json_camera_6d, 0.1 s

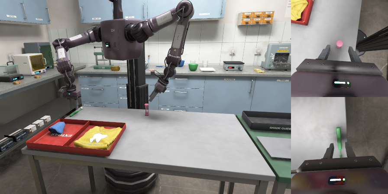R -498 73 1260, 2 95 32, -97 -6 22, 37. L 37 6 1187, -55 77 32, 9 -32 94, 60. Base. Camera 509, -2 -95 -32
{"right": {"position": [-0.498, 0.073, 1.260], "rotation": [-0.225, 0.318, -0.921, -0.974, -0.055, 0.219], "gripper": 0.037}, "left": {"position": [0.037, 0.006, 1.187], "rotation": [-0.829, -0.549, -0.110, 0.090, -0.324, 0.942], "gripper": 0.060}, "base": [0.000, 0.000, 0.000]}

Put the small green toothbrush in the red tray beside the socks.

{"right": {"position": [-0.498, 0.072, 1.260], "rotation": [-0.225, 0.318, -0.921, -0.974, -0.056, 0.218], "gripper": 0.037}, "left": {"position": [0.036, 0.010, 1.190], "rotation": [-0.825, -0.555, -0.103, 0.097, -0.319, 0.943], "gripper": 0.060}, "base": [0.000, 0.000, 0.000]}
